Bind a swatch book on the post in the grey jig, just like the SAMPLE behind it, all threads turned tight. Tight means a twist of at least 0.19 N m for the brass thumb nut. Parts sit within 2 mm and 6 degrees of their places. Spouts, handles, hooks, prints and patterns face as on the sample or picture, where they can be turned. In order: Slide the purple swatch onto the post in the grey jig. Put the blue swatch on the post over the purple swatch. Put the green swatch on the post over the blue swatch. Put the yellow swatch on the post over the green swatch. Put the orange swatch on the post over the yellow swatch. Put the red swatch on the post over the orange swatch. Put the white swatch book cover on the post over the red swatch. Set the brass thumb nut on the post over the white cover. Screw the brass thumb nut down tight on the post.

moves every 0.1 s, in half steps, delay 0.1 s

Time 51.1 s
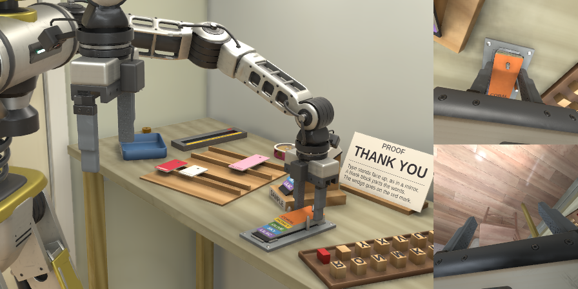C519 R466579458500600500523500597110e397514438 L549652575500600500561500421047e496571616

L500500500500500500507
hold
hold
hold
L500476500
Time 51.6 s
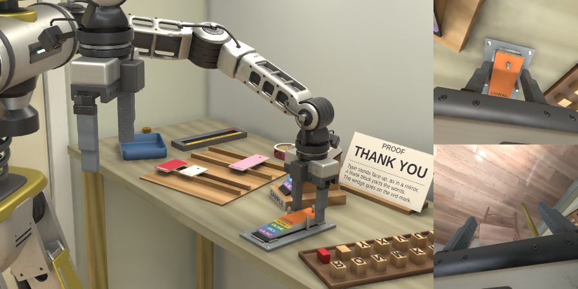C519 R466579458500600500523500597110e397514438 L549652575500600500561501421056e496571616

L496452504
L475444526500496500500e493452550
L453450551500494500500e479450584
L435462568500494500500
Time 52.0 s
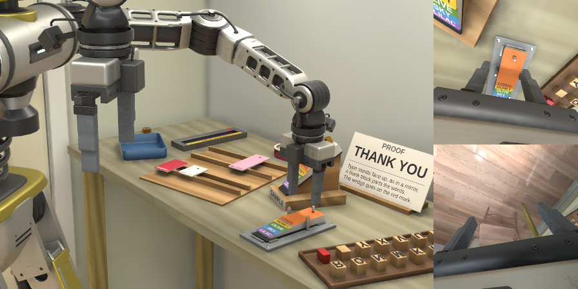C519 R466579458500600500523500597110e397514438 L545643579500600501562500422056e495565622

L426476575500494502500
L424484579500494502500
L421490580500494502500
L422494578500494500500
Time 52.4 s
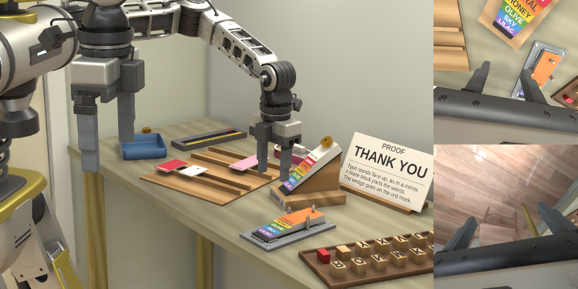C519 R466579458500600500523500597110e397515438 L529637595500600500566500425056e486559644

L424496579500494500500
L424498579500494502500
L424502579500494502500e413502566
L424504579502494500500
